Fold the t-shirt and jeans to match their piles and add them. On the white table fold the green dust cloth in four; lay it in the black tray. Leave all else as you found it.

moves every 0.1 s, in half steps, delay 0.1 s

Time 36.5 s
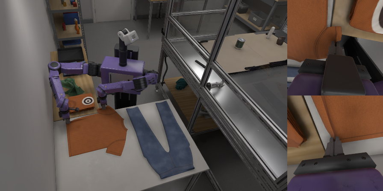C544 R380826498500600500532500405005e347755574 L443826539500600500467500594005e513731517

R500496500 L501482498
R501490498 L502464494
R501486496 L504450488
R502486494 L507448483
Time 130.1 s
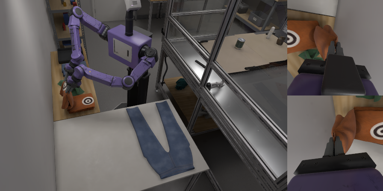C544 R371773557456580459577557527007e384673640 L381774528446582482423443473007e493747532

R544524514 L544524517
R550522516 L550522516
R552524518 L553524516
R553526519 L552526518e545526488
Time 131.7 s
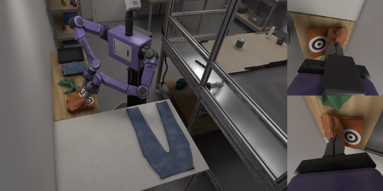C544 R400796568456580459577557527007e389682620 L410797538446582482423443473007e521762529

R523544509 L526544509e525514506
R521542508 L521542508
R520540507 L520540507
R520536507e503536475 L518538506
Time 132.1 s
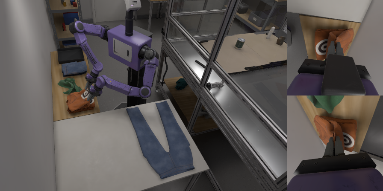C544 R404803569456579459577557527007e390688614 L414804539446582482423443473007e525765530

R515534506 L516536505
R514530505 L514530505
hold
hold
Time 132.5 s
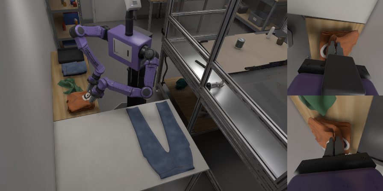C544 R407810570456580459577557527007e391694610 L417810540446582482423443473007e528766531

R502502501
hold
hold
R501506498 L501506498
R503512500 L503514500
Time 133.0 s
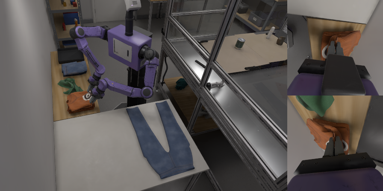C544 R407811570456580459577557527007e392695609 L417811540446582482423443473007e529766531

R506520499 L506522499
R506522499 L506524499
R506524499 L507522497
R506520499 L506520499
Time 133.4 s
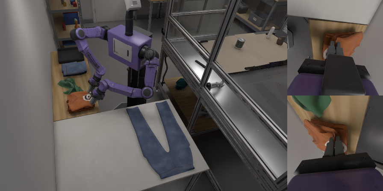C544 R408814570456580459577557527007e393698607 L418815540446582482423443473008e530767531

R504514498 L506516499
R503510500
hold
hold
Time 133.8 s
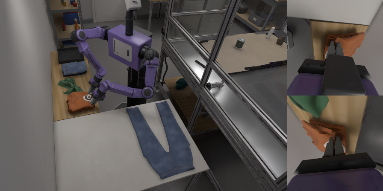C544 R409815570455579458577558527008e393699606 L419816540445582481423442473008e531767532

hold
hold
R497502498501500498510 L497502498500500497510
R492500497501500498520 L492500497500500497520
R489498495 L488496496e489506505
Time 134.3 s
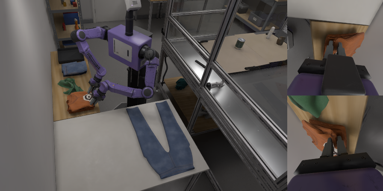C544 R408815570455579458577558527026e393699606 L419816540445582481423442473026e531767532

R486496495501500498510 L488498496500500500511e491506506
R486492495 L488494496
R491494496 L490494497
hold
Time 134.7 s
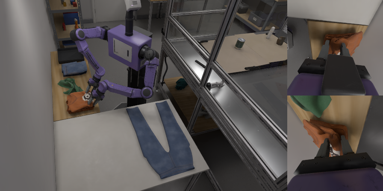C544 R407815569456580459577557527038e392698607 L417815539446582481423443473038e529768532

R503496502 L502496501
R521494508 L521496508
R539492514 L541492515
R552488518 L552488518
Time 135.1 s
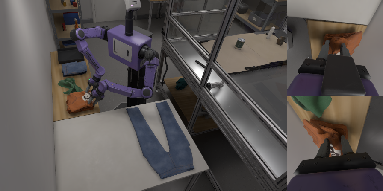C544 R409814570456580459578557527038e393697607 L419815540446582481423443473038e531767532

R553482519 L554482517
R548476520e519490491 L549478514
R540470519e515486496 L545472510
R535464523e510478503 L541464505
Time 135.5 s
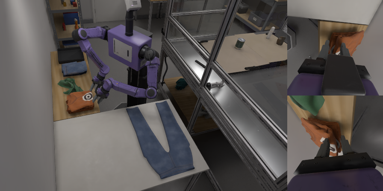C544 R417810573456580459577557527038e397696605 L428811543445582481423442473038e539766530

R531456525e510470507 L539456501
R528448526 L538448495
R521446525 L533444492e527478487
R514460518 L522458494
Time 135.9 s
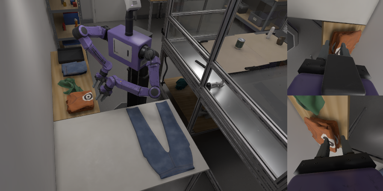C544 R422802578456580459577557527038e398690606 L434803542445582481423442473038e544762528

L510478497
R500494503
hold
hold
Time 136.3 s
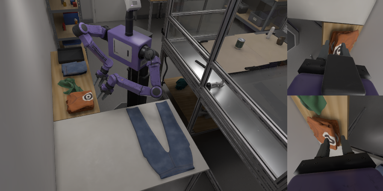C544 R423799579456580459577557527038e398688608 L436800542446582481423442473038e546761528

R482500504499512492496 L490500483495512496496
R466500510499524484492 L479500468492522494492
R449500512499532477500 L467500454489532492500
R445502512499534474496 L462502453487534491497
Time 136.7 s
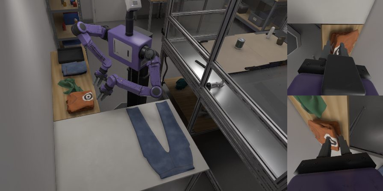C544 R419799580457583463584552519030e392688613 L433800538446583483419444483030e544759526

R445502512499536474500 L463502456486536492500
R449500510498536476497 L464502457486536492496e473488490
R449500510498536476500 L466502458486534492500e470492493
R448500507498536476496 L465502460486534492497
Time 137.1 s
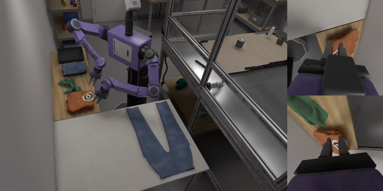C544 R410799581463588471592539500023e381689625 L427800530447584488415447505023e539756524

R448502507499536474500 L464502461486534492500
R449502505499536474496 L463502463486536492496
R450500504499536474500e460522575 L461504465486536492500
R452500502498536476496 L462504467486536492496
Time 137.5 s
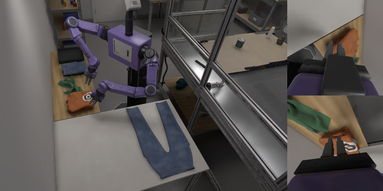C544 R401800582471593477595524479015e373691638 L420801524449586492416453527016e532754522

R452500502498536476500 L461504472486534492500
R451502499498536476500 L459504475486534492497e452496502
R451502496496536478500 L456506478487534493500e451500506
R451504496492536480497 L458506480486536495500
